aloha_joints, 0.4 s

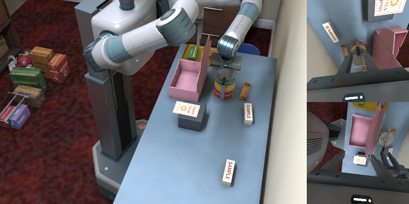R joints 125 3 -84 120 -56 79 10, 299 83 348, 0 0 -100, 96 28 0, 97. L joints 103 21 -100 112 -76 100 -165, 486 116 193, -10 33 -94, -96 -28 0, 40. Torso joints 736. Base. Camera 903 -1087 1325, -39 57 -72, 85 53 -4
[1.797, 0.366, -1.753, 1.959, -1.319, 1.737, -2.873, 0.31, 2.184, 0.050, -1.461, 2.101, -0.971, 1.386, 0.171, 0.76, 0.736, 0.000, 0.000, 0.000]

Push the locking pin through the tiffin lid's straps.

[1.877, 0.296, -1.675, 1.847, -1.209, 1.821, -2.903, 0.31, 2.184, 0.049, -1.462, 2.101, -0.972, 1.385, 0.171, 0.76, 0.736, 0.000, 0.000, 0.000]
